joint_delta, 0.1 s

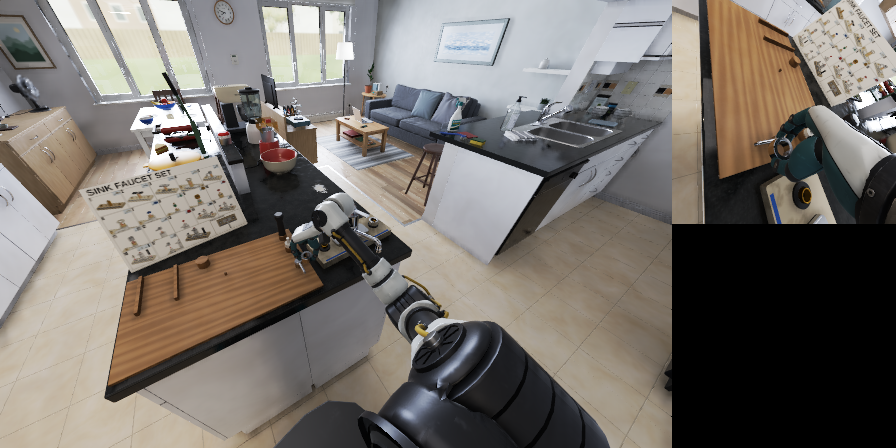R joints 21 34 103 54 -89 -25, 499 -331 80, 0 -1 -100, 79 61 -1, 29, tips 15 24 124, 23 67 125, 6 69 125, -10 43 56, -22 41 51. Torso joints 419. Base. Head -42 38. Camera 58 -64 624, 58 -52 -63, -67 -74 0

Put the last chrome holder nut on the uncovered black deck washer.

R589539332604470302486t503527491i498486496m500487495r500501500l500500500 B500500500
